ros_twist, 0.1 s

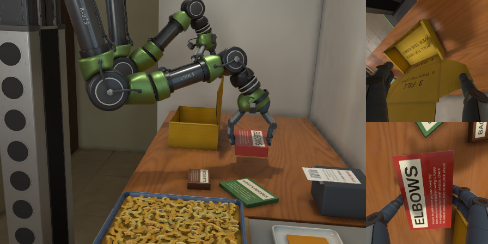R 548 -39 80, 1 3 -100, -100 1 -1, 84, tips 0 -50 145, 12 51 147, -12 51 147. L 402 314 223, 10 -34 -94, 63 75 -21, 126, tips 0 75 146, 12 -74 147, -12 -74 146. Base. Camera 449 -1122 419, -9 96 -26, 99 10 3

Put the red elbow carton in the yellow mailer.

right_twist: {linear: {x: -0.221, y: -0.011, z: 0.051}, angular: {x: 0.00, y: 0.00, z: 0.00}}
right_gripper: {position: 0.069}
right_thumb: {thumb_x: 0.000, thumb_y: 0.000, thumb_z: 0.000}
right_index: {index_x: 0.000, index_y: 0.000, index_z: 0.000}
right_middle: {middle_x: 0.000, middle_y: 0.000, middle_z: 0.000}
left_twist: {linear: {x: 0.000, y: 0.000, z: 0.000}, angular: {x: 0.00, y: 0.00, z: 0.00}}
left_gripper: {position: 0.126}
left_thumb: {thumb_x: 0.000, thumb_y: 0.000, thumb_z: 0.000}
left_index: {index_x: 0.000, index_y: 0.000, index_z: 0.000}
left_middle: {middle_x: 0.000, middle_y: 0.000, middle_z: 0.000}
cmd_vel: {linear: {x: 0.000, y: 0.000}, angular: {z: 0.00}}
